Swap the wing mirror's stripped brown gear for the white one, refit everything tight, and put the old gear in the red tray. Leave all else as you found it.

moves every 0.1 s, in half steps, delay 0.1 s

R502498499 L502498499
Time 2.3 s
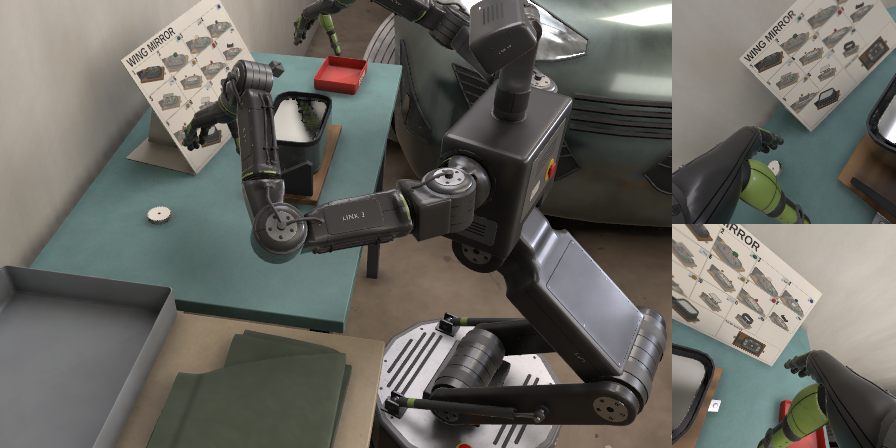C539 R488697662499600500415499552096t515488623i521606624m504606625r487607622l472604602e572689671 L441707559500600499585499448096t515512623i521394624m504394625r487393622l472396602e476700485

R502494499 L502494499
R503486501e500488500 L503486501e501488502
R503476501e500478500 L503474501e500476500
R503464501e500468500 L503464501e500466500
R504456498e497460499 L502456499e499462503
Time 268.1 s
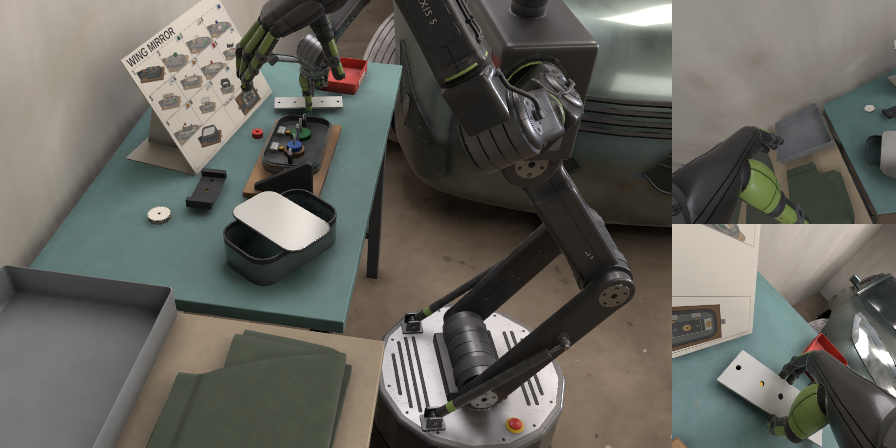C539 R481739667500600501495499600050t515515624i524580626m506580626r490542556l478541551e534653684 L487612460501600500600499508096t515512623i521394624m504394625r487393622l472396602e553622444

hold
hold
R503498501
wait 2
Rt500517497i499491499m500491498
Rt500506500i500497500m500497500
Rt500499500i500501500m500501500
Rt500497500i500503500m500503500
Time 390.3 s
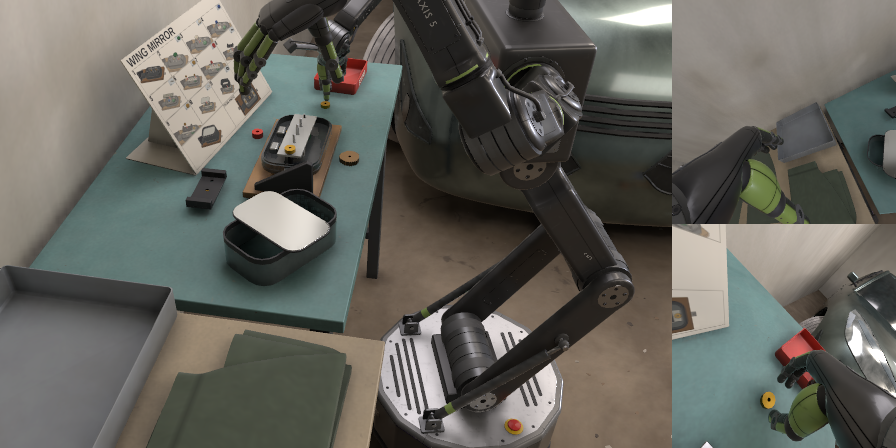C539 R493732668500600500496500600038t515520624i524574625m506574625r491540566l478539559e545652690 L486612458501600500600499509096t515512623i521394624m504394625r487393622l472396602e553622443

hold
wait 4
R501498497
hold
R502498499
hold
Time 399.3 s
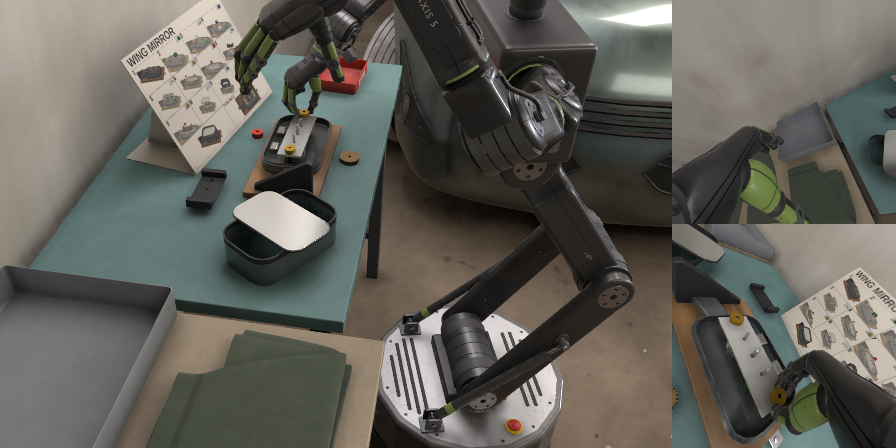C539 R480724631500600500407500464016t515529624i524562625m506559625r490543556l478542551e553652693 L486612458501600500600499509096t515512623i521394624m504394625r487393622l472396602e553622443

Ri498488496
Rt503518494
hold
hold
R504498498502534499500t502515496i498490497m500496499
R505498498503568501500
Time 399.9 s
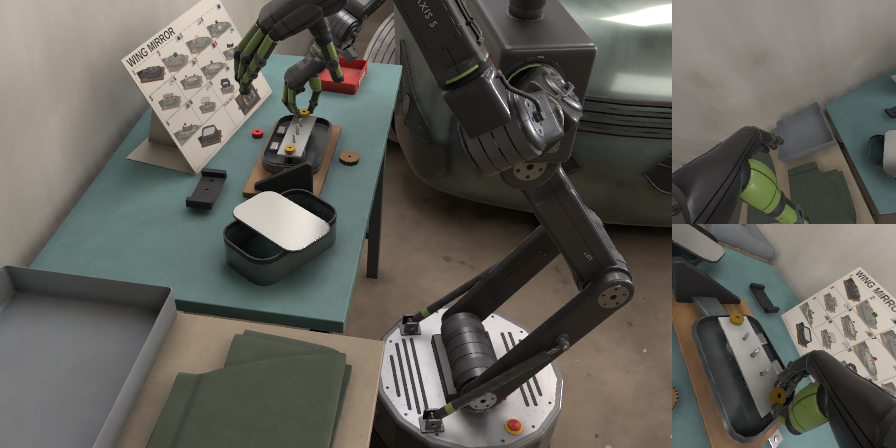C539 R480724631500600500406500466016t515530624i525562625m506559625r490543556l478542551e553652693 L486612458501600500600499509096t515512623i521394624m504394625r487393622l472396602e553622443

R505498498501584502500t503516495i497489496m499495497
R505498498501594502500t504518494i497488496m499493497
R505498496501604502500t505520493i497486495m499492496
R504498494501606502500t504521493
R502496495502604499500
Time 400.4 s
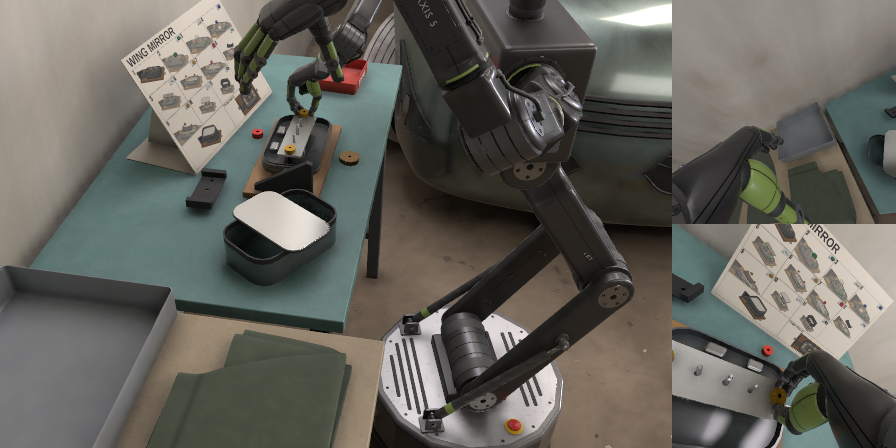C539 R481725631499600500413500549016t514530624i524562625m506559625r490543556l478542551e538653686 L486612458501600500600499509096t515512623i521394624m504394625r487393622l472396602e553622443

R500496496502604499500
R500496496502606499500e426506432
R500496496502606499500e433480433
R499496498502606499500e444456433 Le502498499
R497496499501606502500e458458444
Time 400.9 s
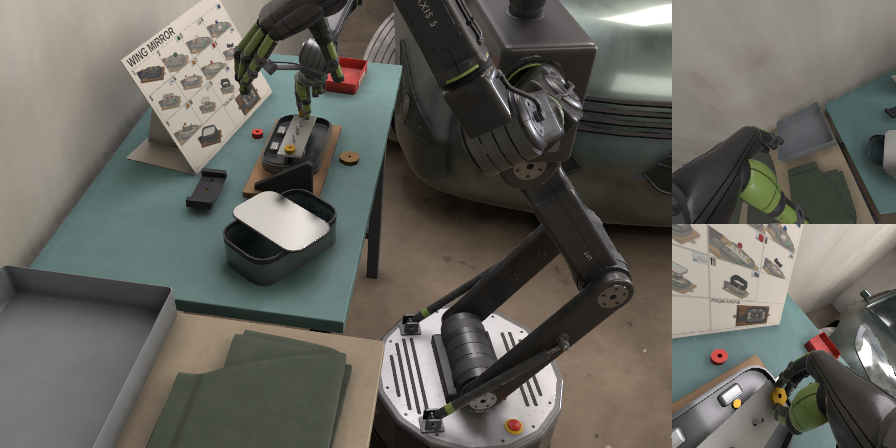C539 R481725630500600500491500600016t514530624i524562625m505559625r490543556l478542551e517653670 L486611458501600500600499509096t515512623i521394624m504394625r487393622l472396602e553622443

R497494499501606502500e470478456
R498494501501606502500
R496496502501606502500
R496496502498606501500t506521492e499512498
R499494503498606501500
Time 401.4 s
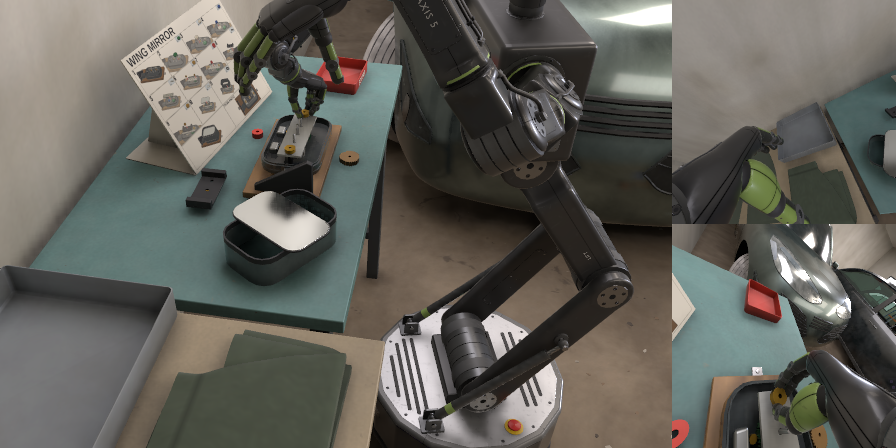C539 R481725629500600501577500563016t513530624i524562625m505560625r490543556l478542551e510650661 L486612457501600500600499509096t515512623i521394624m504394625r487393622l472396602e553622442

R500494504501606502500
R500494504501606502500
R500494504499608503500
R501494506499608503500
R503494507498606501500
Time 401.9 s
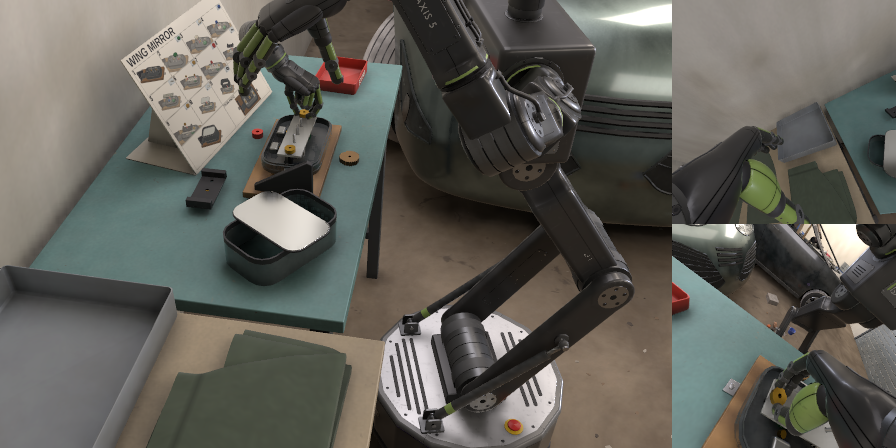C539 R480725629499600501596501471016t514530624i524562625m505560625r490543556l478542551e515653667 L486612457501600500600499509096t515512623i521394624m504394625r487393622l472396602e553622443

R503494507500606500500t504512497i499492498m500495498
R505494507500606500500t501501500i500499500m500499500
R505494507498588501500t500498500i500502500m500502500
R504494505498546501500t501497500i500504500m500504500
R503496503498514501500t502495500i500507500m500507499r500499502l500499501
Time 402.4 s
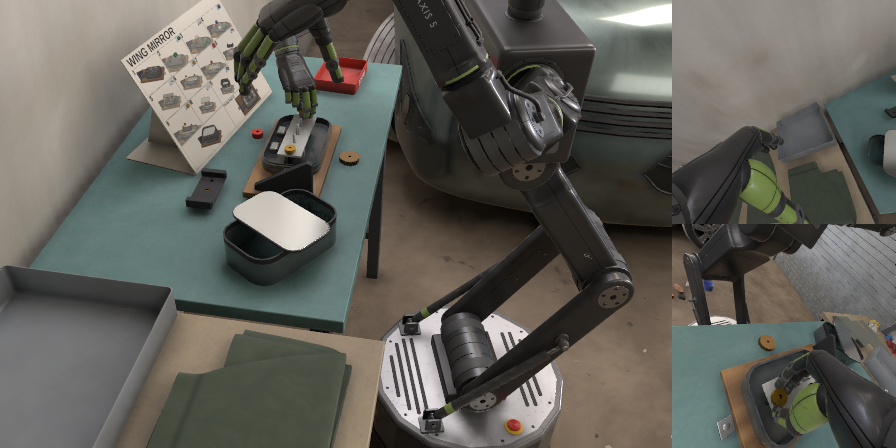C539 R481724630500600500540500408021t513528624i524563626m505563626r490543556l478542551e531654682 L486612458501600500600499509096t515512623i521394624m504394625r487393622l472396602e553622443

Rt502495500i500506500m501507499r500499504l501498503
Rt501498500l501497504
Rm501502500r500499506l500499505
R502498499m500499500
R502498499r500499505l500500502
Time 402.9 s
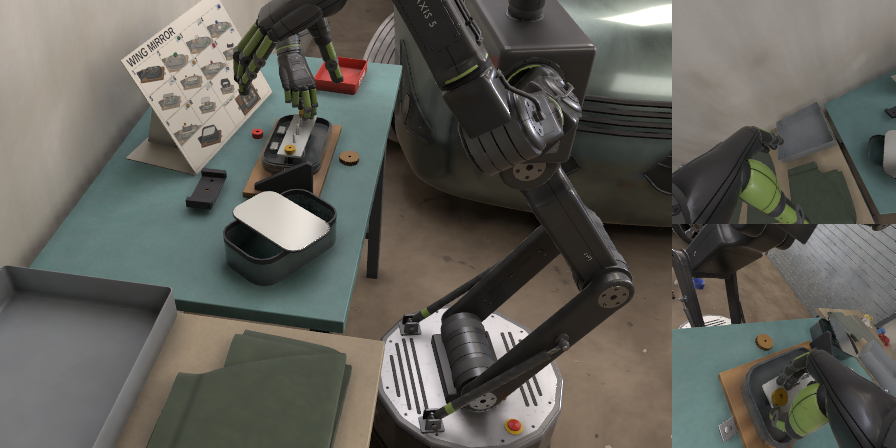C539 R480724630500600500538500407031t515524624i524570626m506570625r490541562l478539556e532654683 L486612458501600500600499509096t515512623i521394624m504394625r487393622l472396602e553622443

Rr500500502l501500502
Rr500500502
Ri500499500l500500502
Rl500500501
R502498499500496500500
R502498499501460502500
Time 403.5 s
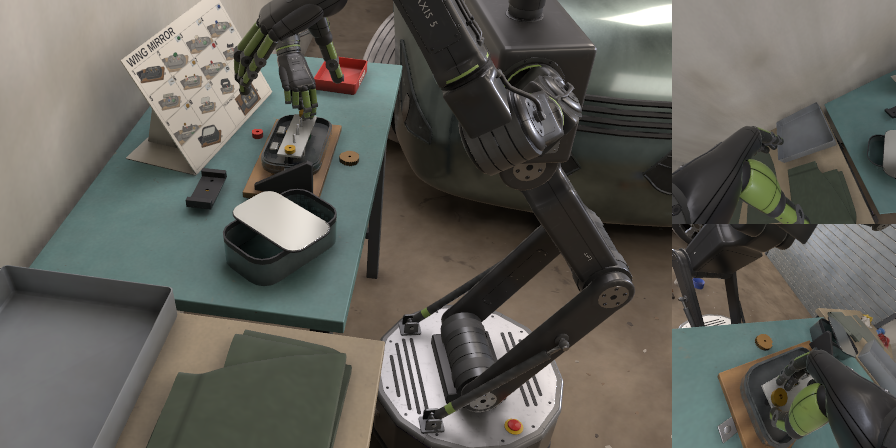C539 R480724630500600500538500408030t515524624i524569626m506569625r490540566l479539559e532654683 L486612458501600500600499509096t515512623i521394624m504394625r487393622l472396602e553622443

R500500500502420499500
R497500499502400499500
R499498498500396500500e432496436
R502498499500394500500
R503496501502394499500
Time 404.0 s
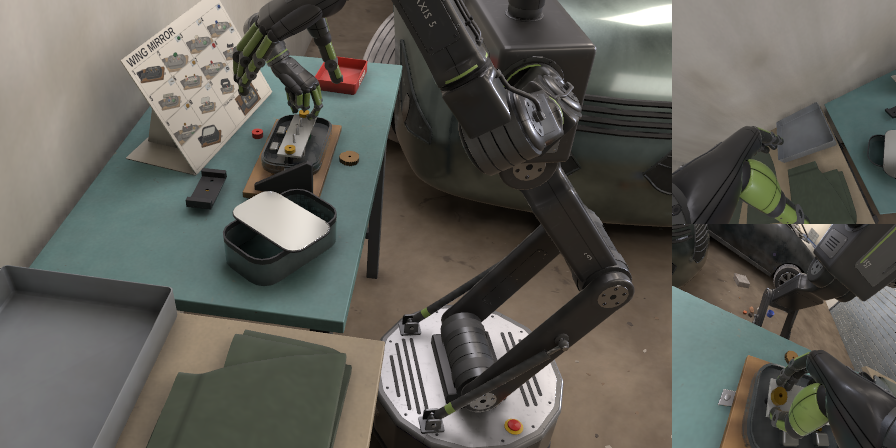C539 R480724630499600500592501460030t515524624i524569626m506569625r490540566l479539559e519655672 L486612458501600500600499509096t515512623i521394624m504394625r487393622l472396602e553622443

R503498501502394499500
R503498501502394499500
R502498499502396499500e478468466
R500496500499396498500
R501496502499396498500e495468489
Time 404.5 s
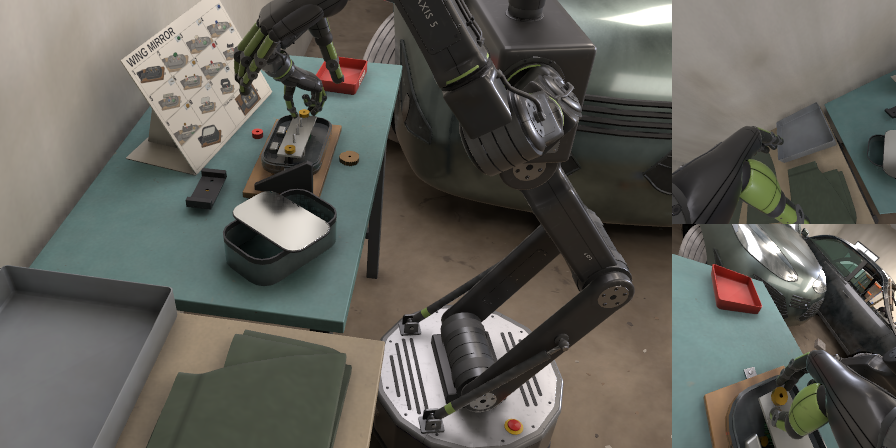C539 R480725630499600500584501555030t515524624i524569626m506569625r490540566l479539559e511651661 L486612458501600500600499509096t515512623i521394624m504394625r487393622l472396602e553622443

R503498501502396499500
R503498501500396500500
R503500501500396500500
R503500503500396500500
R503498501499398498500
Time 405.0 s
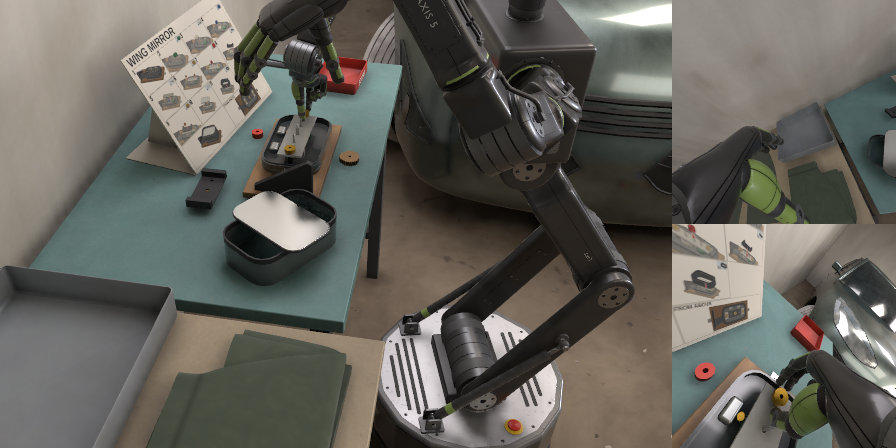C539 R480724630499600501500499600030t515524624i524569626m506569625r490540566l479539559e512645663 L486612457501600500600499509096t515512623i521394624m504394625r487393622l472396602e553622443

R503498501499398498500
R504500500500396500500e562518571
R503500503498396501500e581530580
R502498504498396501500t500503501i500494500m500496501e596530580
R503498503498396501500t500504501e607536573
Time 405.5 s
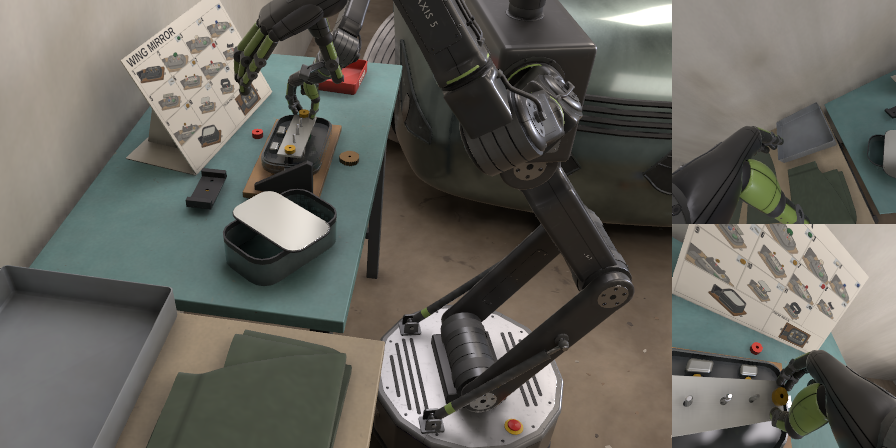C539 R480725630500600501418500557030t515524624i524569626m506569625r490540566l479539559e527646679 L486612458501600500600499509096t515512623i521394624m504394625r487393622l472396602e553622443

R503498503500398500500t500504500i500494500m500495500
R502498504498406501500t500506500i500496500m500494500
R501500502497416499500t500506499i500498499m500494499
R501500502497432499500t500505500m500499499
R501498502498462501500t500505498i499494498m500496498
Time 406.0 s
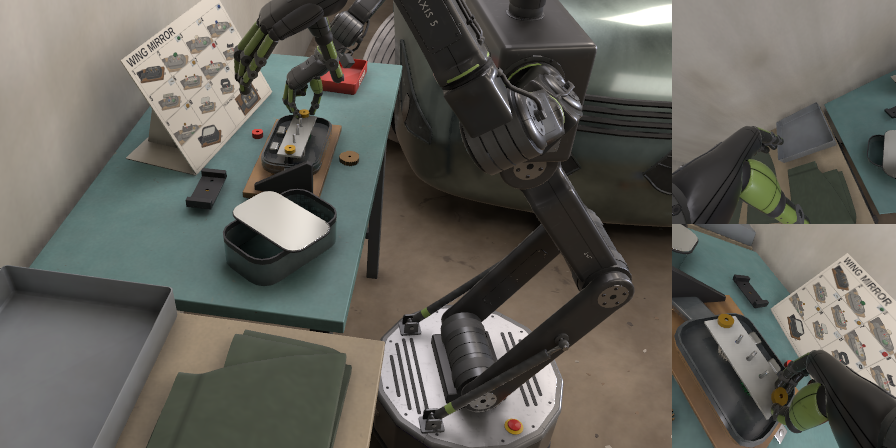C539 R480724630500600502405500468019t515530625i524564626m506563626r490540566l479539559e551651692 L486612458501600500600499509096t515512623i521394624m504394625r487393622l472396602e553622443

R501498502498488501500t501513496i498489498m500492497r500500497l500500498
Rt502521492i498486496m500488495
Rt502522492i498486496l501500497
Rt501518494i498489496m500492496r500500497
Rt501515495i498491497m500493497l501501498
Rr500500497l501501498
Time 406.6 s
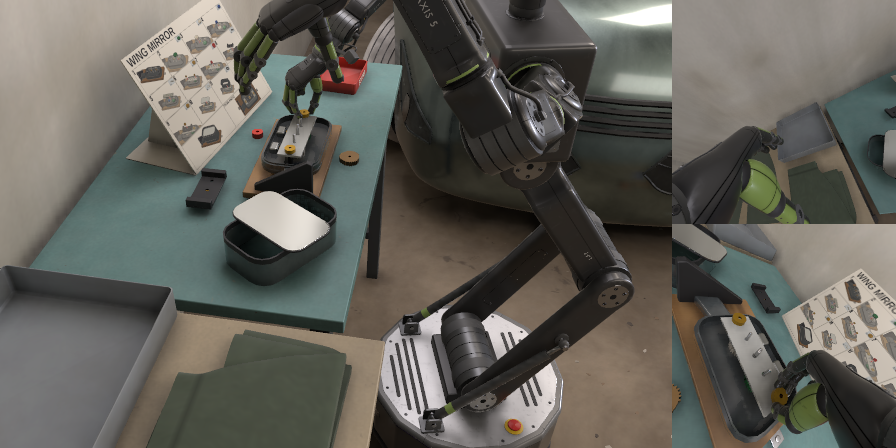C539 R480724630500600501407500463016t515531624i525562626m506562625r490540563l479539556e552651693 L486612458501600500600499509096t515512623i521394624m504394625r487393622l472396602e553622443

R503498501r500500497l500500498
Rl500500498
Rr499500497l500500498
hold
Rr500501498l500501498
R504498500500524500500
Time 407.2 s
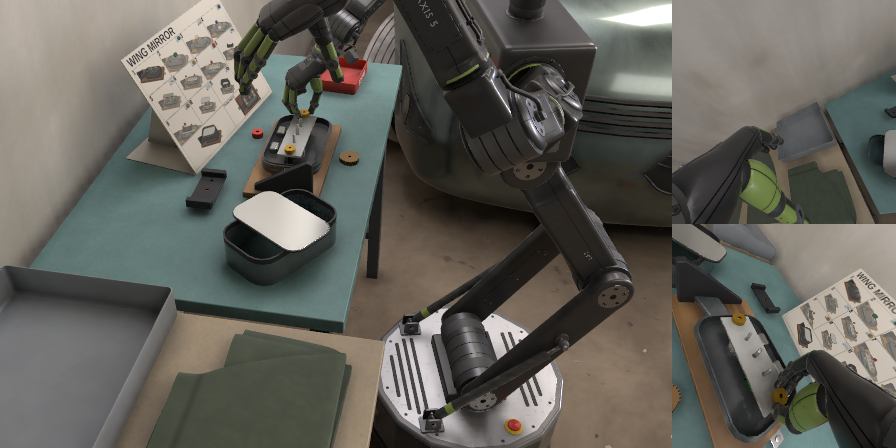C539 R480724630500600501407500463017t515531624i525562626m506562625r490540558l479540552e553651693 L486612458501600500600499509096t515512623i521394624m504394625r487393622l472396602e553622443

R503498501500556500500e479512492 Le498500501
R501498502500578500500t502517495i497489497m500491497r499501499l500501499
R501498502501592502500t502519494i497488496m500490496
R501498502503602501500t502522493i497487496m499489496r499502499
R501498502503606501500e399500444
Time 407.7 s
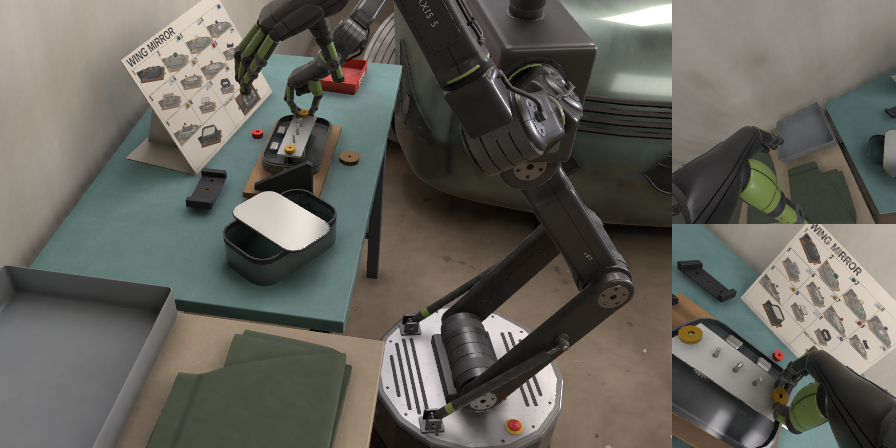C539 R480725630499600500403499525016t515531624i524562626m507562625r490542556l478542551e544653690 L486612457501600500600499509096t515512623i521394624m504394625r487393622l472396602e553622443

R501496502503606501500t502522492
R501496502503606501500
R501496502500606500500
R501498502500604500500e438490438
R501498502502604499500e443460435 Le500500500
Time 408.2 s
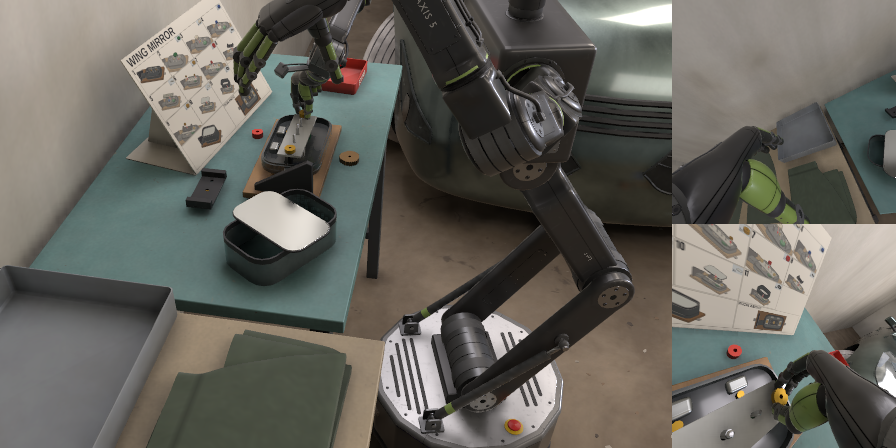C539 R480725630499600500467500594016t514531624i524562626m505561625r490543556l478542551e521656674 L486612457501600500600499509096t515512623i521394624m504394625r487393622l472396602e553622443

R501496502502606499500e454450441
R501496502501606502500e470466456
R501496502501606502500
R501496502500604500500
R502496504498604501500
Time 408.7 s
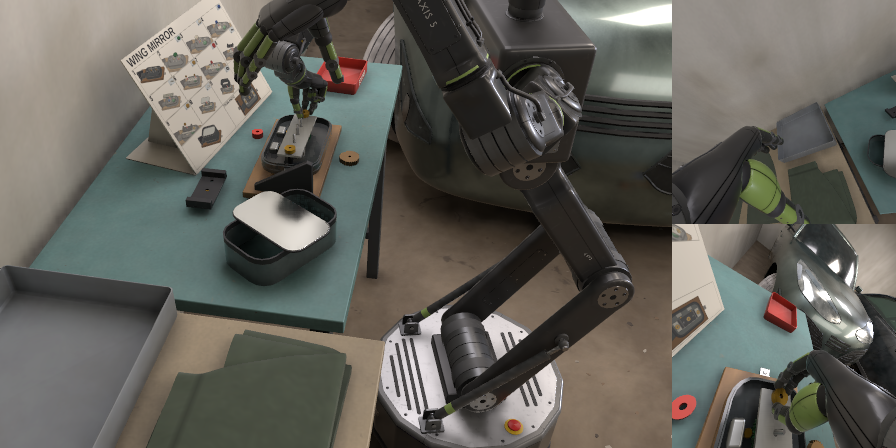C539 R480725630500600501560499580016t514531624i524562626m505562626r490543556l478542551e510649661 L486612457501600500600499509096t515512623i521394624m504394625r487393622l472396602e553622443

R502496504499604503500
R502496504501604502500e510512517
R501496502501604502500
R503498501499604503500
R503496503499604503500
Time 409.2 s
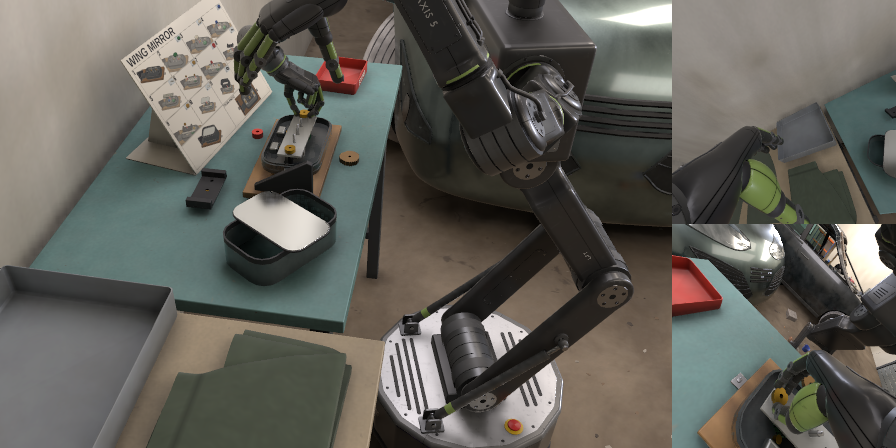C539 R480725630500600501600500495016t514531624i524562626m505562626r490543556l478542551e513653664 L486612458501600500600499509096t515512623i521394624m504394625r487393622l472396602e553622443

R503496503501604502500t503518494i498489496m501491496
R503498503501604502500t503514496i498492497m500493497
R503498503499604503500t501504499i499498499m500498499
R503496503499596503500t500499500i500501500m499501500
R503496501500558500500t500497500i500503500m500503500
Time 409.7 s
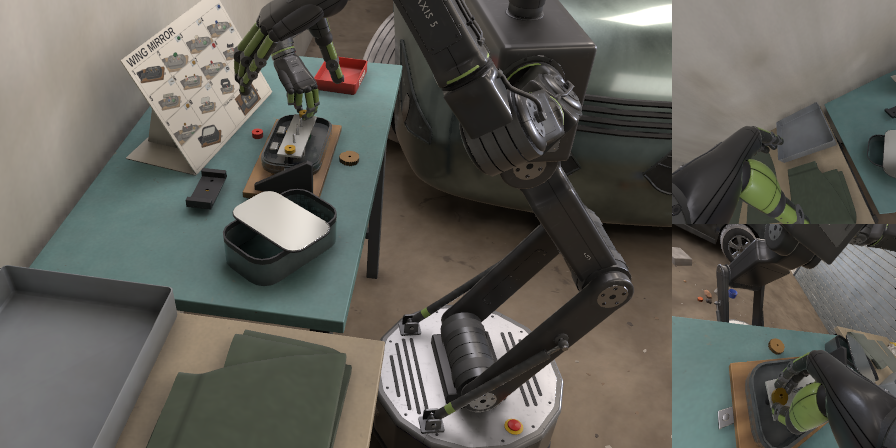C539 R480725630500600501552501415018t514530624i524563626m505563626r490543556l478542551e527655679 L486612458501600500600499509096t515512623i521394624m504394625r487393622l472396602e553622443

Rt500495500i500506500m500505500
Rt501493500i499508499m501506499r500499502l500499501
Rt501496500i499505499m501504499r500498506l501498505
Rt501499500i500501499r500499505l500498504
Ri500499500r501497505l501498504
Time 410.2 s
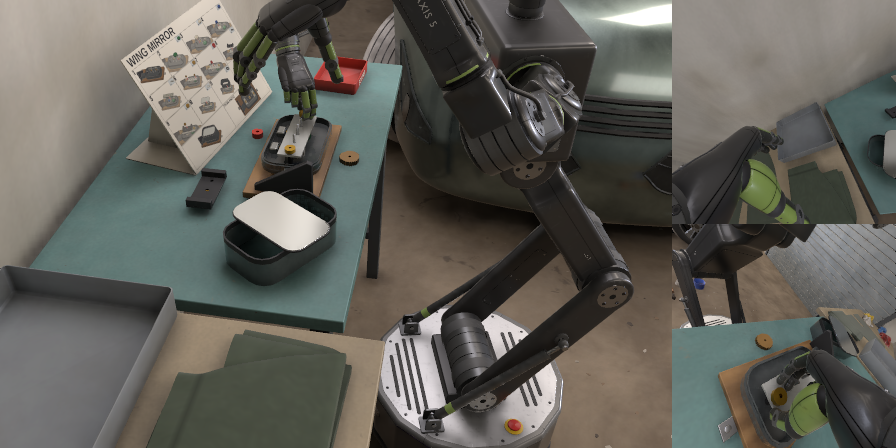C539 R480724630500600501538500407032t514523624i524571625m506570625r490541560l478540554e532655683 L486612458501600500600499509096t515512623i521394624m504394625r487393622l472396602e553622443

R505500502r501498504l501499505
Rl501500504
Rr500500502
Rl500500501
Rr499501501
hold
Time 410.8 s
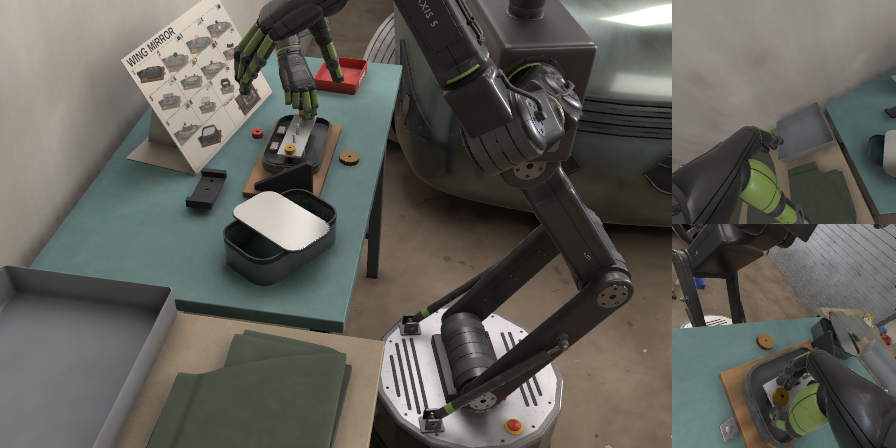C539 R481725630500600501538501407030t515524624i524570625m506570625r491539565l479539559e532655683 L486612458501600500600499509096t515512623i521394624m504394625r487393622l472396602e553622443

R502498499501474502500r500501501
R500498500501432502500
R499498498500404500500
R498498496499396498500e433496438
R499496498499394498500
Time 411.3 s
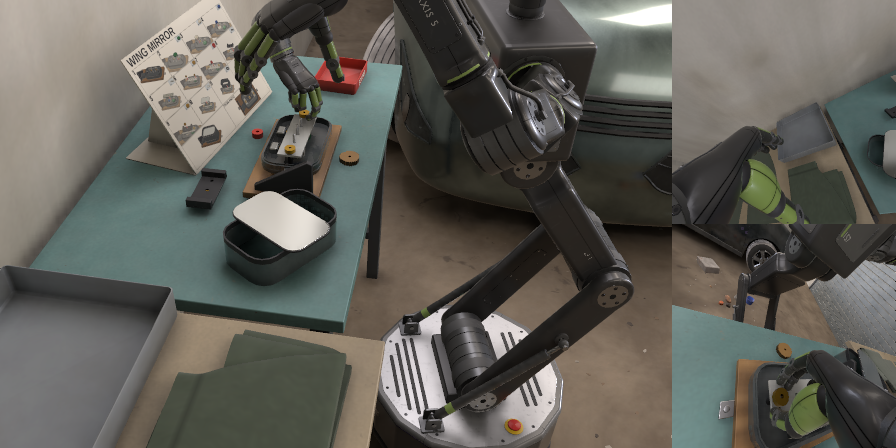C539 R480725630499600500579501439030t515524624i524570625m506570625r490540566l479539559e524656676 L486612458501600500600499509096t515512623i521394624m504394625r487393622l472396602e553622443

R500496500500394500500
R503496501502394499500
R503496501502394499500
R502498499500396500500e475470463 Le499500503
R502500499500396500500
